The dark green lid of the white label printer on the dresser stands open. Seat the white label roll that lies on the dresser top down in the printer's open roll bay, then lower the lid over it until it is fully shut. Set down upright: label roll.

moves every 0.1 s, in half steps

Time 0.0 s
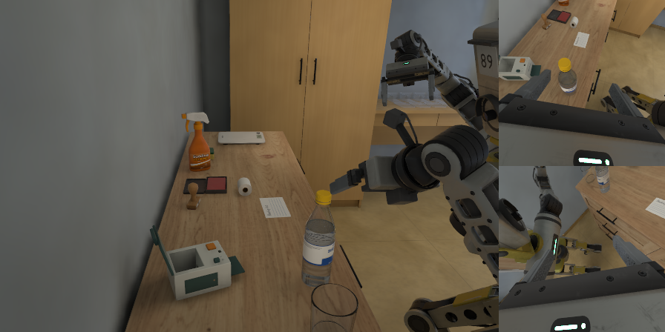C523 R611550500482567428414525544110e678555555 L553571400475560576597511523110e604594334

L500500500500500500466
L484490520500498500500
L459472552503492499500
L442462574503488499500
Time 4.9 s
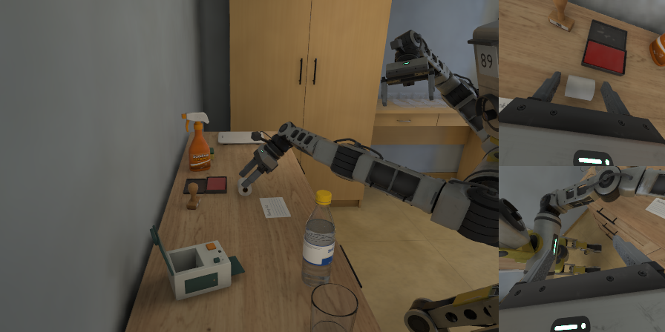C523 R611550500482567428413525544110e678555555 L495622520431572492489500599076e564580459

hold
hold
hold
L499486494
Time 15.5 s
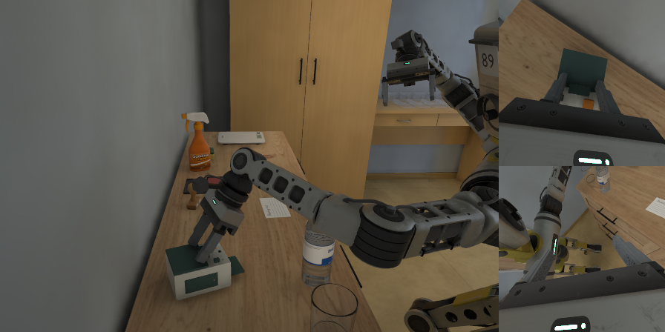C523 R612550500482567428413524544110e678555556 L472613408449583479461500592054e553578372

L501490498e499490504
L506460502e502480504
L517432507
L538430516502500497500
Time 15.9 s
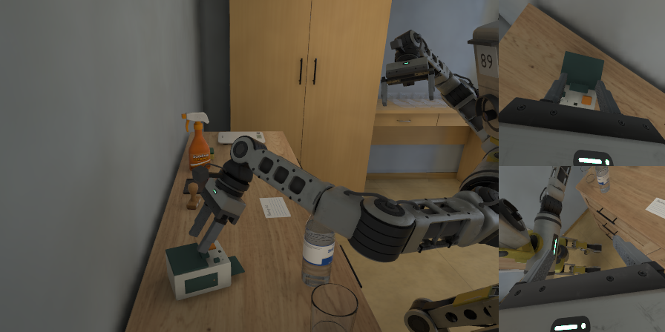C523 R611550500483567428413525544110e678555555 L474605409451584479460500592065e553575373

L551442521503500495500
L550458519502500497500
L540474515501500496500
L522488510
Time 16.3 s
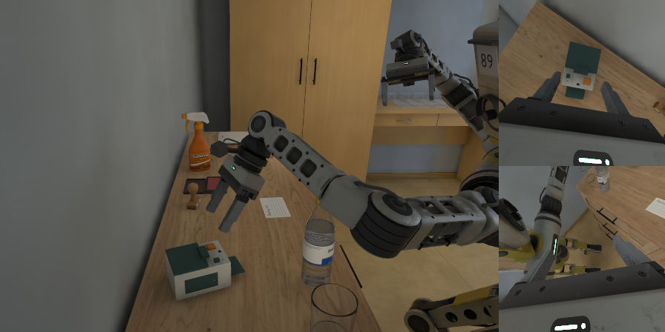C523 R611550500483567428413525544110e678555555 L484596413453586480461500592076e554573372

hold
hold
hold
hold
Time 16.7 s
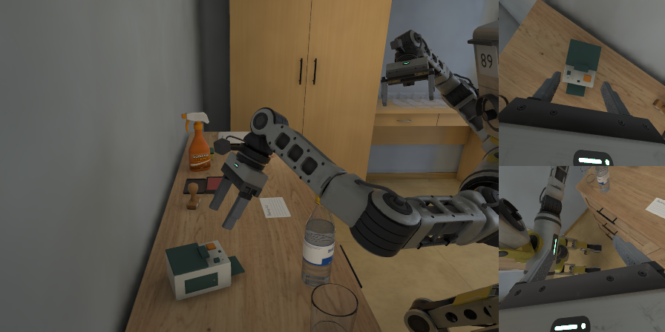C523 R611550500483567428413525544110e678555555 L485595414454586480461500592076e554572372

hold
hold
hold
hold
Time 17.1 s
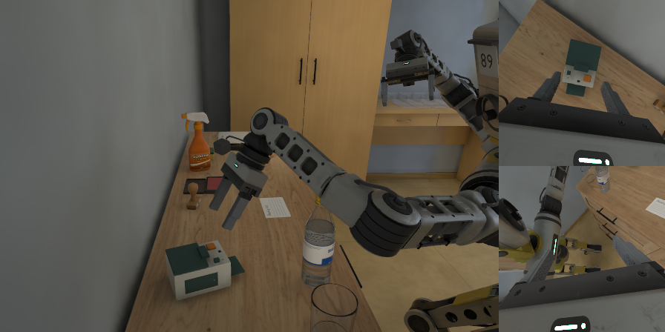C523 R611550500483567428413525544110e678555555 L485595414454586480461500592076e554572372

done
